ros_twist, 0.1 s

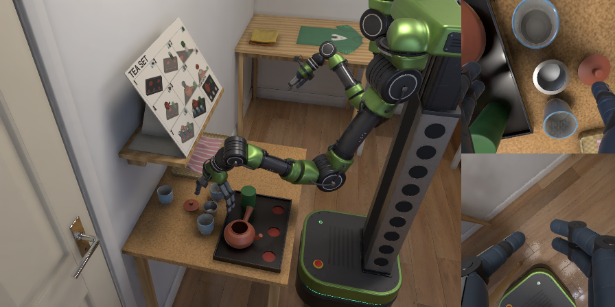R 383 -359 151, 41 -29 -87, -57 -82 0, 28, tips 0 -23 146, 12 22 146, -12 22 147. L 581 395 98, 4 13 -99, 94 -34 -1, 123, tips 0 71 146, 12 -70 147, -12 -69 147. Base. Camera 314 1288 1070, 17 -75 -64, -98 -22 0

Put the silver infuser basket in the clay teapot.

right_twist: {linear: {x: 0.000, y: 0.000, z: 0.000}, angular: {x: 0.00, y: 0.00, z: 0.00}}
right_gripper: {position: 0.028}
right_thumb: {thumb_x: 0.000, thumb_y: 0.000, thumb_z: 0.000}
right_index: {index_x: 0.000, index_y: 0.000, index_z: 0.000}
right_middle: {middle_x: 0.000, middle_y: 0.000, middle_z: 0.000}
left_twist: {linear: {x: 0.048, y: -0.037, z: -0.071}, angular: {x: -0.30, y: 0.14, z: -0.42}}
left_gripper: {position: 0.124}
left_thumb: {thumb_x: 0.000, thumb_y: 0.000, thumb_z: 0.000}
left_index: {index_x: 0.000, index_y: 0.000, index_z: 0.000}
left_middle: {middle_x: 0.000, middle_y: 0.000, middle_z: 0.000}
cmd_vel: {linear: {x: 0.000, y: 0.000}, angular: {z: 0.00}}
